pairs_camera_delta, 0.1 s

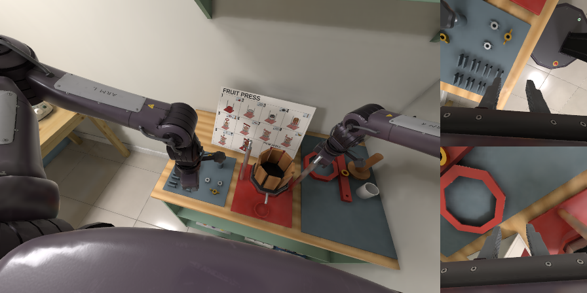R 399 76 697, -3 55 84, -71 58 -41, 40. L -88 123 575, 0 58 82, 6 81 -58, 40. Base. Head 11 54. Camera 729, 0 -58 -82

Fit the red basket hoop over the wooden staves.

R: position x=+17 y=+12 z=+15 rotation rx=+3.5 ry=+0.6 rz=+7.0 | L: position x=+1 y=+0 z=-1 rotation rx=+0.1 ry=+0.0 rz=+0.0 | base forward=+0 left=+0 turn_left=+0.0
